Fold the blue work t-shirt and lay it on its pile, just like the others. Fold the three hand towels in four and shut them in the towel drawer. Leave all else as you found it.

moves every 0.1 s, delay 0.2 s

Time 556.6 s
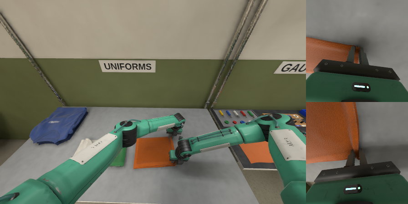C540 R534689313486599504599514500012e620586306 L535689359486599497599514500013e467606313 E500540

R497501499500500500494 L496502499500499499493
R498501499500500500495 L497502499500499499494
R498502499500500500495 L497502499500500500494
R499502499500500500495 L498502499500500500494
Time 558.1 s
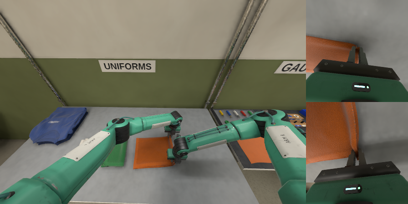C540 R531682312495600504600505499010e614582311 L532682358494600497600506501011e453604318 E500540

R485480499500500497500 L484480498499500497500
R482481498500499497500 L482481498499500497500
R480483498500499497500 L480483498500499497500
R479485498500500497500 L479485498500499497500
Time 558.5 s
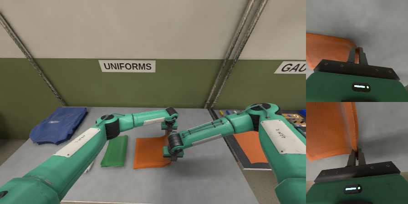C540 R526673312500600504600500500009e607578316 L526673358500600496600500501011e441601320 E500540

R478488497500500496500 L479488498500499496500
R478490497500499496500 L479490498500500496500
R477491497500499495500 L477492498500500496500
R476492498500500495500e467495512 L476493498500499495500
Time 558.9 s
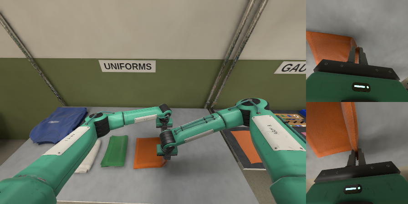C540 R517668311506600504600494500009e597577321 L517668357505600497600495503012e429600321 E500540

R476494498500500495500 L476494497499499495500
R477496497500499495500 L477496497499499495500
R479501497499499495500 L478501498500499495500
R481506498500500496500 L480505498500500496500
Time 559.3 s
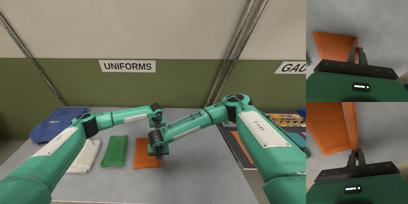C540 R508665311513599504599487501009e583575325 L508665357512599496599488503012e416600318 E500540

R481510497500500496500 L482510498500500496500
R482514497500499495500 L482514497500499495500
R482517497500499495500 L482517497500499495500
R483518497500499496500 L482518498500499495500
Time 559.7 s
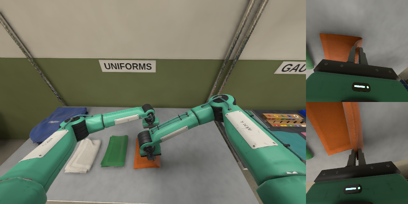C540 R499668310520598503598480502009e570579326 L499668356519598496598481504012e405603314 E500540

R483516498500499496500 L482517498500499496500
R483515498500500496500 L482515497500499496500
R482514497500500495500 L482513497500500495500
R483514497500499495500 L482514497500500495500
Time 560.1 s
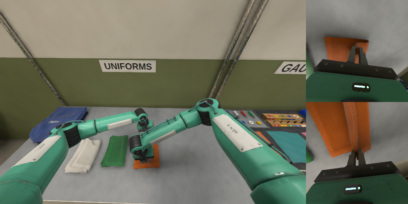C540 R491676310526596503596474503008e558585325 L491676356526597496597475506012e398607309 E500540

R482513497500499496500 L482513498500499495500
R484513497500499496500 L484513498500499496500
R491507498 L490507498
L497502499
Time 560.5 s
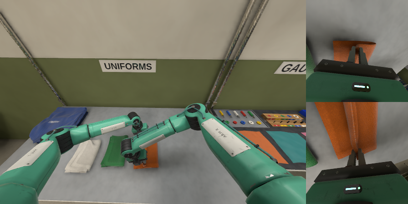C540 R484682309533594503594467504008e546591323 L483682355533594496594467507012e391610303 E500540

R501499499
L502499499
hold
hold
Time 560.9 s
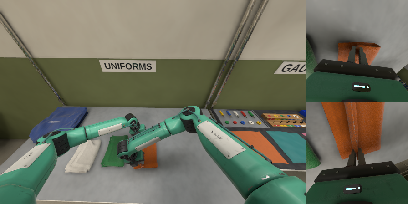C540 R482683309534594503594466504008e545591322 L481683355534594497594466507012e390610303 E500540

R501500499
R502500499
hold
hold
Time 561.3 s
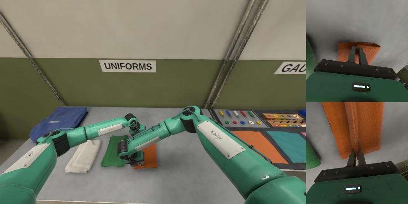C540 R482684309534594503594466504008e545591322 L481683355534594497594466507012e390610302 E500540

hold
R496500499 L496499499
R492500499 L491499499
R490500498 L488499499
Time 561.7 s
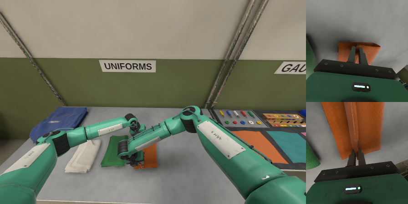C540 R481684309534594503594466504008e544592322 L481683355534594497594467507012e390610302 E500540

R491501498 L488499499
R495500498 L494498499
R499499499 L499498499
hold
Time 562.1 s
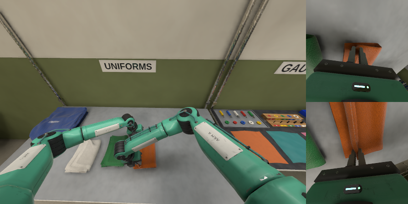C540 R478684309534594503594466504008e541593321 L476683355534594497594466507012e387610301 E500540

hold
hold
hold
R498499499500500501511 L498499500500500501510
R495499499500500502517 L495499500500500502514
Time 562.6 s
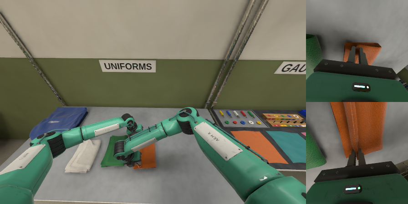C540 R478684309534594503594466504008e541592321 L476683355534594497594466507012e387609301 E500540

R491499499500500505500e498499500 L490500499500500505500
R487500499500500508500 L487501498500500508500
R485500499501500510500 L485501498500500509500
R486500499501500510503 L485500498500500509503
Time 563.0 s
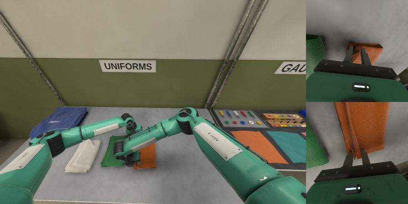C540 R474684309529596503595470504025e541592321 L473684355529596496596471507026e386608301 E500540

R489499498500501509500 L487499498500500509500
R492498498500501508500 L491499498500501508500
R497496498500501506500 L495497498500502506500
R500495499500502504500 L497494499500502505500
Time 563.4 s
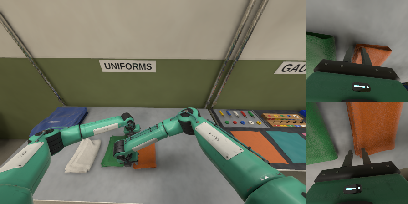C540 R469684308516599503599484503028e544594321 L467684354516599496598484507029e386606303 E500540

R501492499500502504500 L499491499500503504500
R501489498501502504503 L499489498500503503503
R502486498501502504500 L499487498500503503500
R502484498500502503504 L499484498500502504500
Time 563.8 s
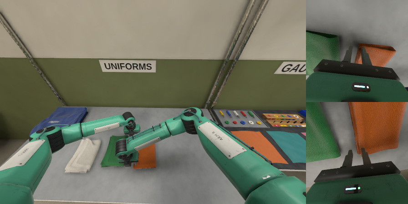C540 R468682308509600503600491501028e548592322 L465682354509599496600491503029e386603304 E500540

R503481499500502503500 L500481499501502504500
R504479499500502504500 L500479499501503504500
R505478498500502504500 L500477499500503504500
R504477498500502503500 L501477498500503503503
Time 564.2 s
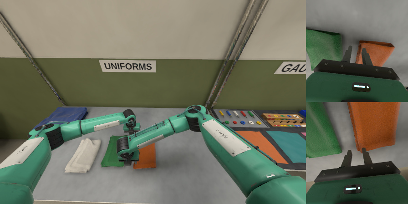C540 R469675308504600504600496498033e553589324 L465675354504600496600496499032e386600306 E500540

R503485498 L501485499
Re501496501
hold
hold
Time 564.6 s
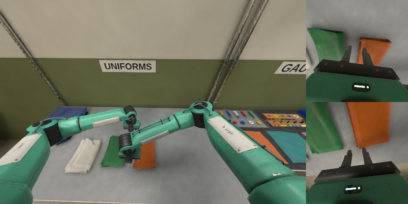C540 R470668307501600503600499496033e555586325 L464667354500600497600499496035e386597308 E500540

hold
hold
hold
hold
R502499500 L502499498
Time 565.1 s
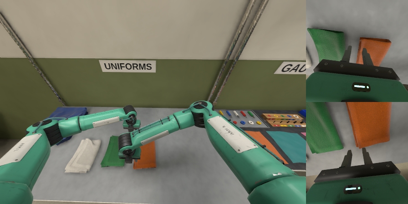C540 R470668307501600503600499496033e555586325 L464668354501600496600499496035e386597307 E500540

hold
L502499499
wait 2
B499500500
B493501500
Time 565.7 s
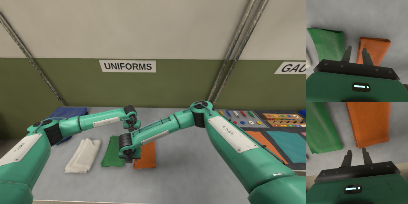C540 R470668307501600503600499496033e556586325 L465668354501600496600499496035e386597308 E500540

B482504500
B468507500
R499497495501500501500 B457509500
B448510500
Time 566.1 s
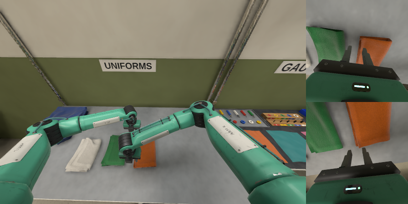C541 R470668306501600503600499496033e554585321 L464668352500600496600499496035e385596303 E500540

B442512500
R502500500 B438512500
B439512500
B443512500
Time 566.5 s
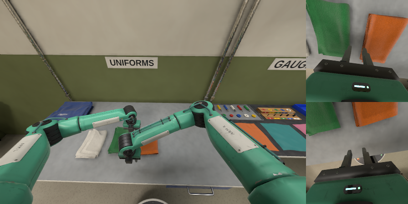C540 R470667307500600504600500496033e555586322 L465668353501600496600499496035e385597304 E500540

B449511500
B458508500
B469506500
B482504500
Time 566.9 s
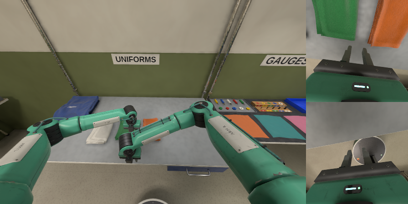C540 R470668308500600504600500496033e556586324 L465668354501600497600499496035e387597307 E500540

hold
hold
hold
hold
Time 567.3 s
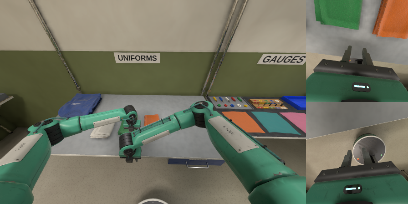C540 R470668308500600504600500496033e557586326 L465668355501600497600499496035e387597309 E500540

hold
hold
hold
hold
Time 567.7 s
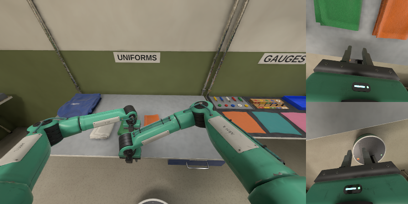C540 R470668307500600504600500496033e556586325 L465668354501600496600499496035e386597308 E500540

hold
hold
R517498498502507501500 L494495497501503500500
R534496497503515502500 L488491496501507500500
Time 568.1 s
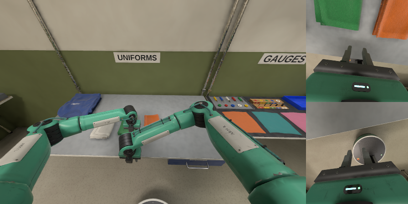C540 R470668307500600504600500496033e556586325 L465668354501600496600499496035e386597307 E500540

R542496497504518502500 L486489496501508500500
R542498497504517502500 L486490496501509500500
R540499497503517501500 L485490496501509500500
R539499497503517501503 L484491495501508500500
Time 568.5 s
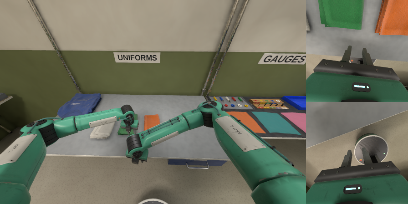C540 R483666307499600508597503475033e572586325 L459665353500600498599499486035e380594305 E500540

R539499497504517502500 L484491495501508500500
R540499496504518502500 L484491495501508500500
R539499495503518501500 L485491495501508501500
R539500495503517501500 L485492495501509501500
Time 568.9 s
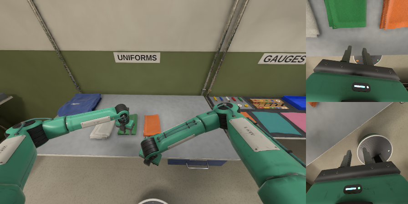C540 R500666306498599514587508452036e589587321 L452661351501600499596499474035e374591301 E500540

R539501495505516503500 L483492495500509500500
R538502494507515505500e540502481 L483492494500509500500
R537504493508515505500 L484493494500510500500
R537506493508515505500 L484493493500510500500
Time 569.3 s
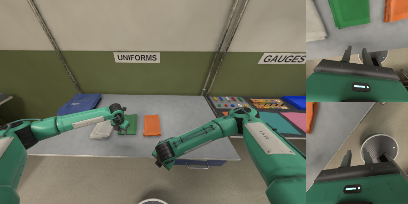C540 R517666304499598520572515432036e606589314 L445658349500600500592500461035e368587297 E500540

R537508492508515505500 L484493493500510500500
R538509492508515505503 L483493493500510500500
R537511492508515505500 L483494493500510500500
R537512491508515505500 L482494493500510500500
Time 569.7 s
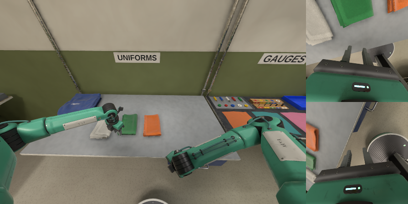C540 R532669301497595532553529420036e623593301 L438655347500600501585500448035e362585292 E500540

R536513492508515505500 L481493493499510500500
R536514493508515505500e529503464 L481493492499510500500
R536516494508514505500e526500465 L481493492500510500500
R536517495509513505500e525500464 L479493493500511500500
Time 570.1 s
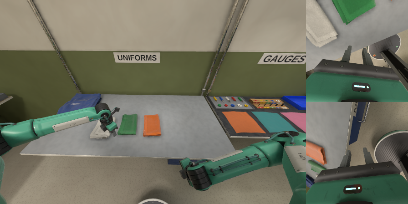C540 R548675298498590544531542415039e637596285 L430653344500600500576500435035e357582286 E500540

R537520495510510505500e521500464 L478493493500512500500
R537525496511508504500e519500467 L478493492500514500500
R536530497511507504500e513503472 L477492492500514500500
R535534497511506504500e508506477 L475492492500514500500
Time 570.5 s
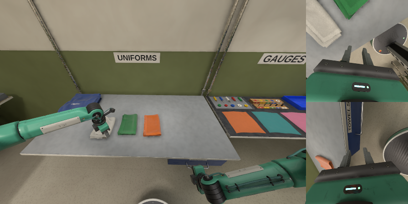C540 R563683296500583556512555418039e646596270 L421650342500600500564500423035e351578279 E500540

R536537497511506504500e504509481 L474492492500514500500
R533537497510506504500e500512486 L475492493500513500500
R521523498506504502500 L484495495500508500500
R507507499
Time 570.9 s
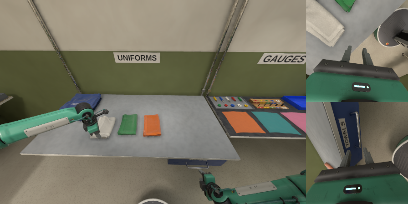C540 R578699296501573568500568427039e648600261 L410647339500600500546500411035e346574271 E500540

hold
R499499500 L501500500500500501500
hold
hold
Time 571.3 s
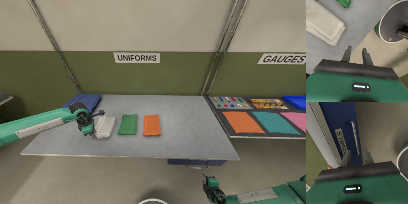C540 R582703296502571571498571429039e648601261 L407647338500600500542500409035e346574270 E500540

hold
hold
R500500500 L499499499
R499500500
L499499499
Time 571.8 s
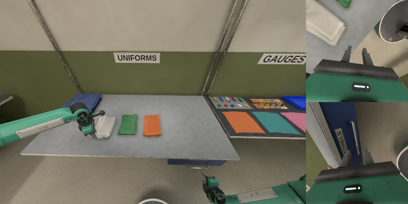C540 R582703296502571571498571429039e648601261 L407647338500600500542500409035e346574270 E500540

hold
hold
hold
R501504506
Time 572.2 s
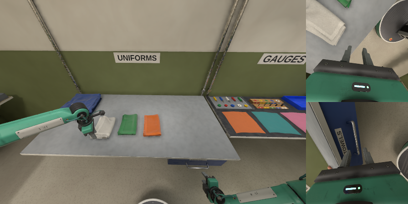C540 R581703296502571571498571429039e648601261 L407646338500600500542500409035e346574270 E500540

R503510512500500500497
R503512514
R502512513
R502512513
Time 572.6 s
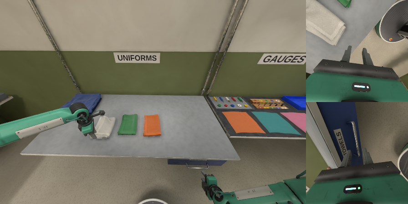C540 R582707300502571571498571429036e646602263 L407647338500600500542500409035e346574270 E500540

R502512513
R502512513
R502512513501500501497e493505510
R501512513
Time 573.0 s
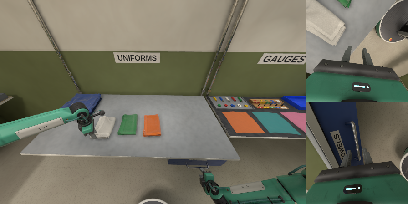C540 R583712306502571571498571429036e644605265 L407646338500600500542500409035e346574270 E500540

R501512513500500500500
R501512513
R500512513
R500513512
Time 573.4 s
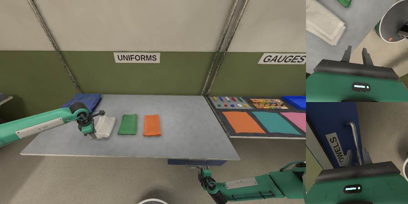C540 R583718312502570571497571430033e641607269 L407646338500600500542500409035e346574270 E500540

R500512511
R501507507
hold
hold
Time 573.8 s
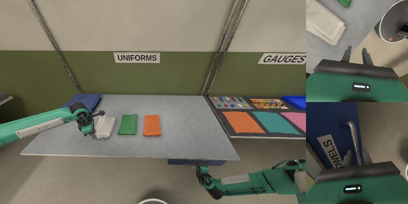C540 R584723317502570571498571430033e638610271 L407646338500600500542500409035e346574269 E500540

hold
R500499499500500500467
hold
hold
hold
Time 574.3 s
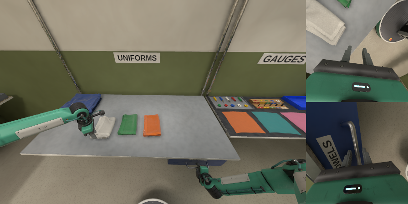C540 R584723317502571571497571429014e638610271 L407646338500600500542500409035e346574270 E500540

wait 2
R500498499
R500498496
R500498494
R499498491
R499498488
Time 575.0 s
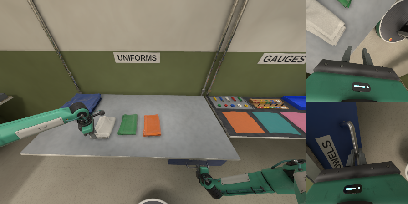C540 R583723316502571571497571429012e638610270 L407646338500600500542500409035e346574269 E500540

R499498485
R499499485
R499499486
R499499486
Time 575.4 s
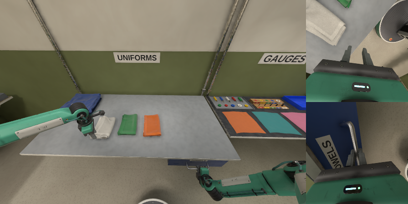C540 R583723314502570571497571430012e638611269 L407646338500600500542500409035e345574269 E500540

R499499486
R499499486
R499499485
R499499485
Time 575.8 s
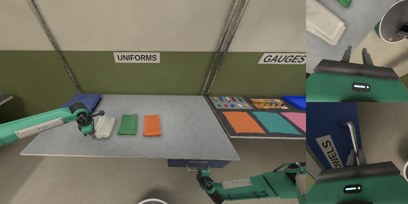C540 R583723311502570571497571430012e639611268 L407646338500600500542500409035e346574269 E500540

R499499486
R499499487
hold
hold
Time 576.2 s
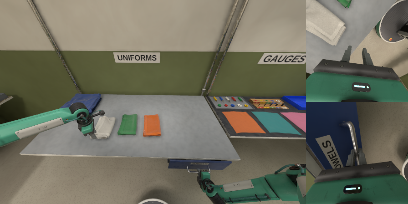C540 R583723309502570571497571430012e639611266 L407646338500600500542500409035e346574269 E500540

hold
R499499491
R499499486
R499499479
R499499475
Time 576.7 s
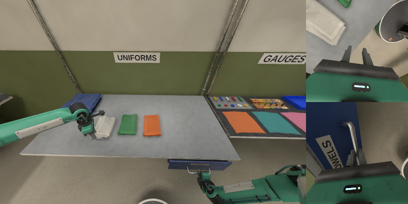C540 R583723308502570571497571430012e639612266 L407646338500600500542500409035e346574269 E500540

R499499474
R499499475
R499499475
R499499475
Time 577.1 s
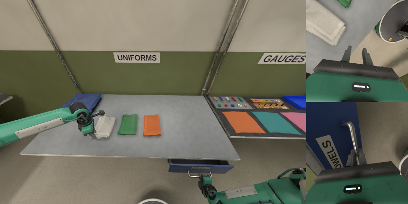C540 R583723301502570572497572430012e640613263 L407646338500600500542500409035e346574269 E500540

R498499474
R498498475
R498498475
R498498475
